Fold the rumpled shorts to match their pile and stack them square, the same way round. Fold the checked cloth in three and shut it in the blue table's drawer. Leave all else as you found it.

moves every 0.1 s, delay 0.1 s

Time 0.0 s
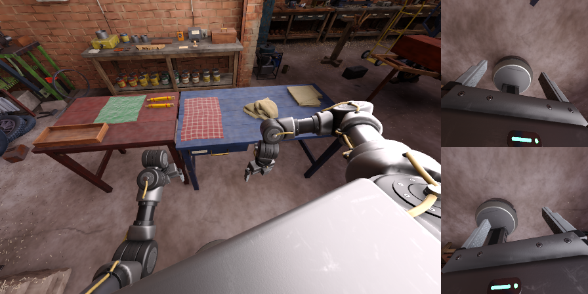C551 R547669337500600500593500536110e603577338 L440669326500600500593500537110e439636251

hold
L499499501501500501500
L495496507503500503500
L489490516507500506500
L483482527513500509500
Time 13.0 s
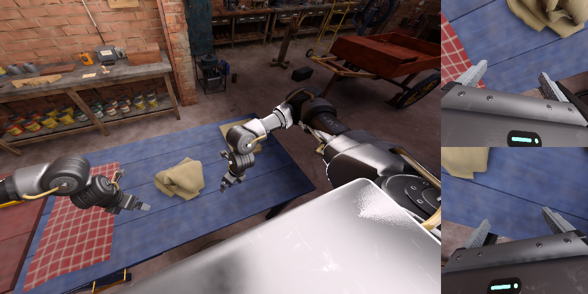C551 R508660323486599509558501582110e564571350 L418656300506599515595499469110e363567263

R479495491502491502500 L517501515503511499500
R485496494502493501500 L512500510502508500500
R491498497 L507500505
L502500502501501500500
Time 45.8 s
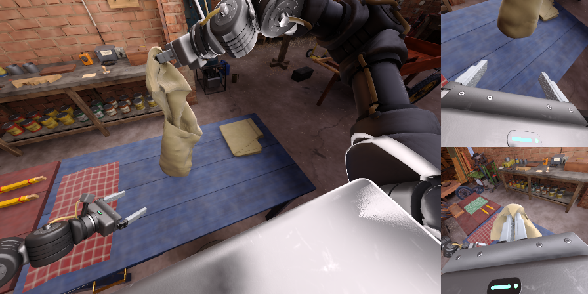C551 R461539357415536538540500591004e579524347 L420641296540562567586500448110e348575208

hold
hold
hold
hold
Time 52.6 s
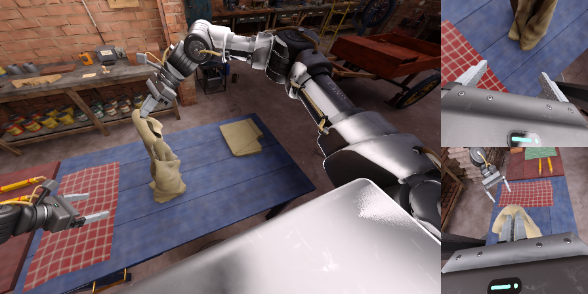C551 R436578345432560457446500584004e545536350 L390635290528584547586500448110e345561204

R514519497501501498500 L500500501
R518522497501501497500 L500500502499500501500
R520522497501501497500 L500500502
R521522497502501497500 L499499501499500501500
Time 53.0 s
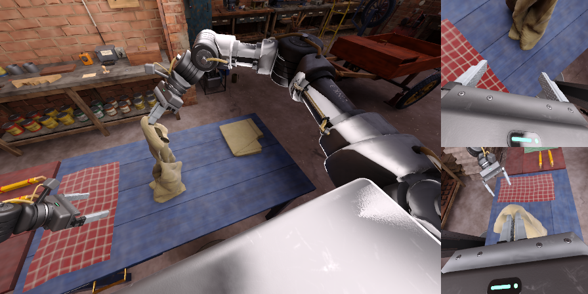C552 R444587343434563460448500585004e551540351 L390635291528585546586500448110e345561205

R521522496502500497500 L499500500
R522521496502500497500 L499500501499500501500
R523521497501501497500
R523521497501501498500 L500500502499500500500e499496504
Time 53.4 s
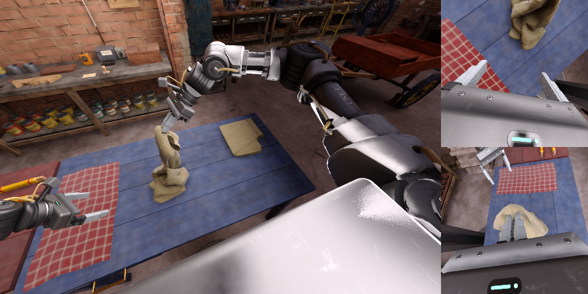C551 R453597342436567462449500586004e558543352 L390635292527585545586500448110e345561207

R524521497502501498500 L500500502499500500500
R524521496502501497500e519504500 L500499502499500501500
R524521496501501497500e518502499
R524520496501501497500e520505500 L500500500499500501500
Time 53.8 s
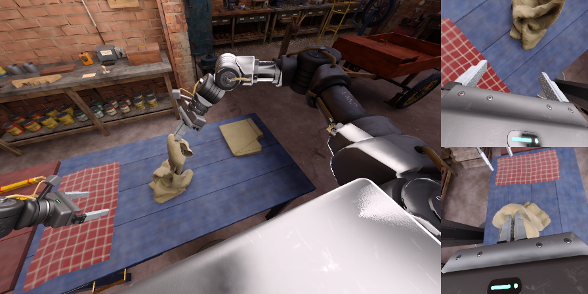C552 R461605341438570464450500587004e566546352 L390635292526586544586500448110e345560208

R524520496502501497500 L500501501
R524520496502501497500 L500500502499500501500
R524519497502501497500
R524519497501501497500 L500499502499500500500
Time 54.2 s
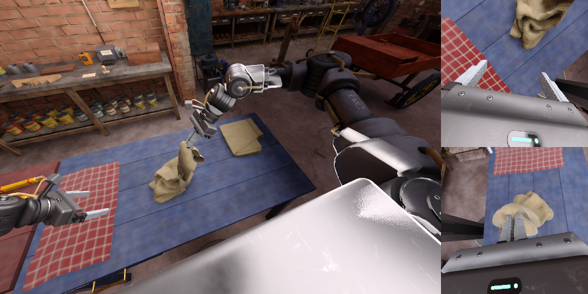C552 R471612339440573468452500588004e574549351 L390635293525587542586500449110e345560210

R523520496501500497500 L499500501499500500500
R523520496502501497500 L499500501499500501500
R522519496502501497500 L499500502499500501500
R522519497501502498500 L500500502
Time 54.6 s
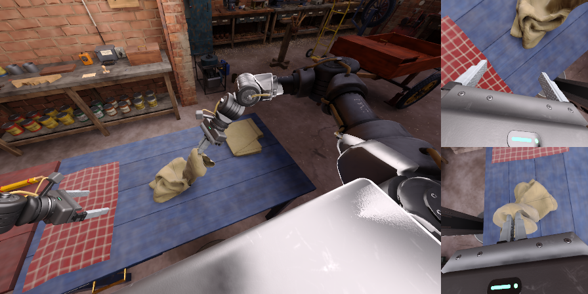C551 R481621338443577470453500588004e581552350 L389635294525588541586500448110e345560212

R522519497501502498500 L500500502499500500500
R522519496501502498500 L500501501
R522519497501503497500 L500500502
R522519496501503497500e515505495 L500501502499500501500
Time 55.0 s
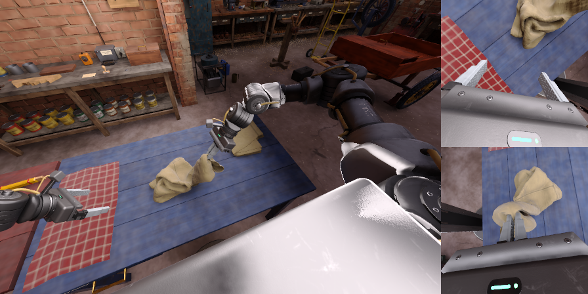C551 R491630337445579474457500590004e588556348 L389635294525588540586499448110e345560213

R522518497501503497500e514505495 L500501502
R522518497501502498500e516505494 L500501502
R523519496501502498500 L500501502
R523518497501503498500 L500501502
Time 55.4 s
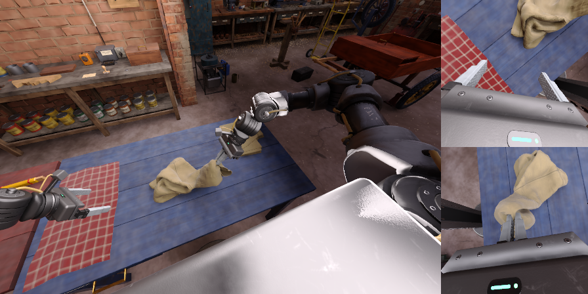C552 R501638335447581477460500592004e595558346 L389636295524589540586500448110e345560214

R523517496501503497500 L501501502499500501500
R524518496501503497500 L501501502
R523517497501503497500 L500501503
R524517497501503498500 L500501503
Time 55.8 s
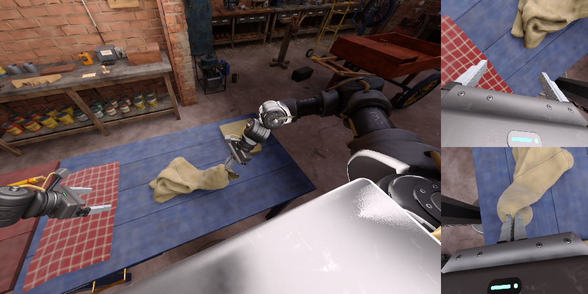C551 R509644334449583480464500593004e602561342 L389636296523589539586500448110e345560216

R524517496501503498500 L501501502
R524517496501502498500 L501502502499500500500
R523517496501502497500 L501502502
R524517497501503497500 L500502503
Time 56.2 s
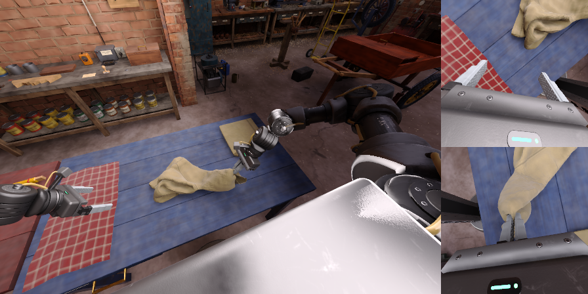C551 R520653332451586483467500595004e608564338 L389637298523590538586499448110e345561218

R524517496501503497500 L500502503499500501500
R522514497501503498500 L501501502
R520512497501502498500e511501492 L501501502
R516509498e508499494
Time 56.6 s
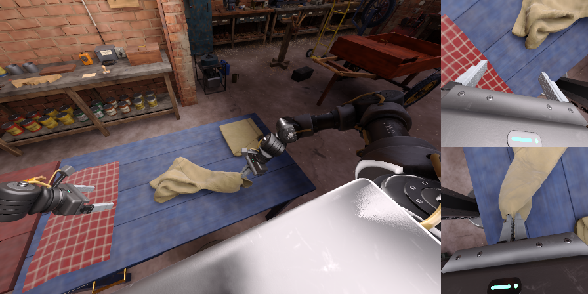C551 R529659331453587486471500596004e614566334 L390638299523590537586500448110e345561220

R511507498500501499500 L500501501
R505504499500501499500
hold
hold
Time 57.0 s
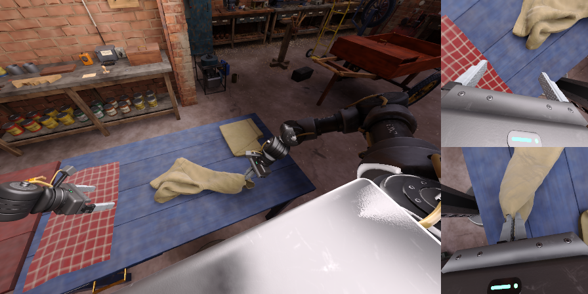C551 R531661331454588487472500596004e616567333 L390638299523590537586500448110e346562220

hold
hold
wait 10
L503504505498502501497
L506510511497503503491
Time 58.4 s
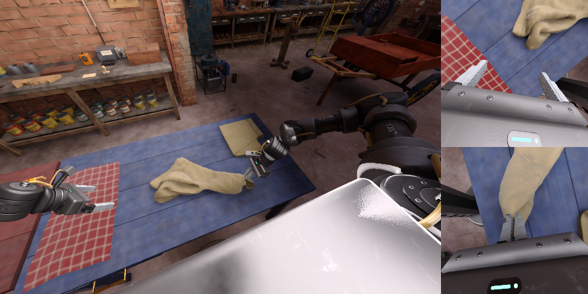C551 R531660331454588487472500596004e616567333 L390639299523590536585500448107e346562222

L510517518495504504500
L513522523493505506492
L515526528492506507500
R501500500 L516528530492507507492
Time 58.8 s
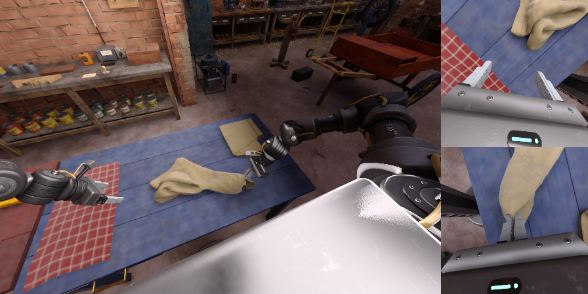C551 R531661331454588487472500596004e616567333 L396649310517595525580501440087e351566240

L517529531492508507500
L517528531492508508492
L517529531491507508500
L517528530491507508494
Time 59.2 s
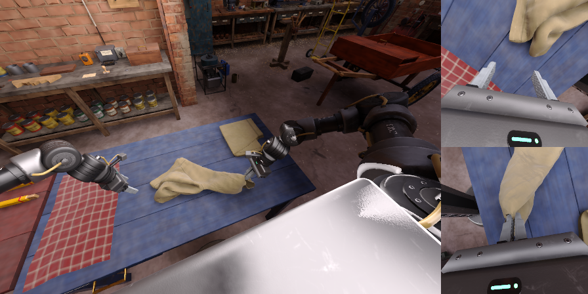C551 R531661331454588487472500596004e616567333 L402660322510599513574501433077e364571264

L516526529492507507500
L514523526493506507497
L510518520495504505500
L507512513497503504500
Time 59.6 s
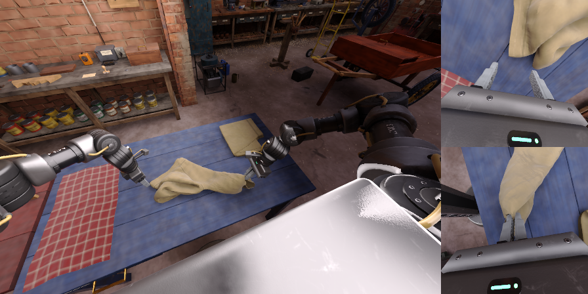C552 R531661331454588487472500596004e615567333 L408670333501600500567499426068e382575282

L503506507499502502500
hold
L499500500500500500500
hold
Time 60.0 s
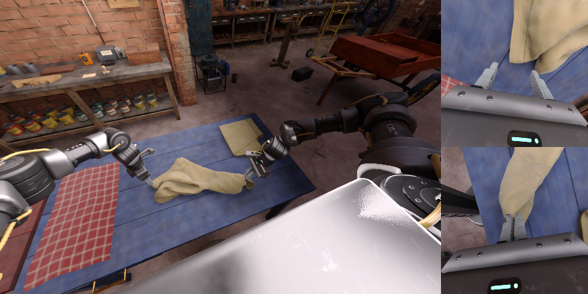C551 R531661331454588487472500596004e616567333 L408672334500600500566499425068e386576285

hold
L502503501500499500500
L504506501500498500495
L507511501500497500500
L508514501500496500491e509507504
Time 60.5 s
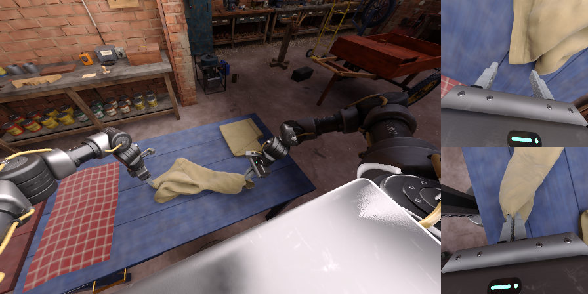C551 R531661331454588487472500596004e616567333 L410674335500600500568499427063e388578285

L508517501500495500500
L506518502500495500500
L504520501500496500500
L502521500
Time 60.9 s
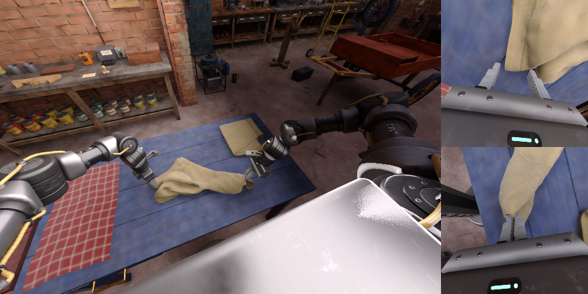C552 R531660331454588487472500596004e616566333 L412680335500600499573499431059e393582286

L500519499
L500517500
L500514500
L500510500
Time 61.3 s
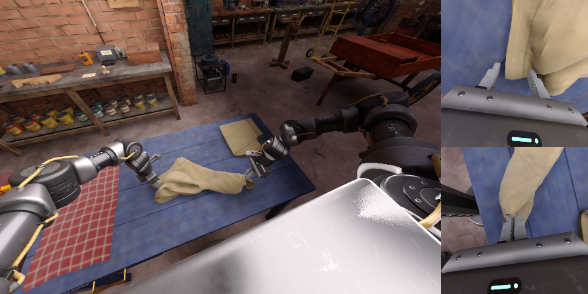C551 R531660331454588487472500596004e616566333 L413689335500600499573499432059e397587287

L500505500
hold
hold
hold
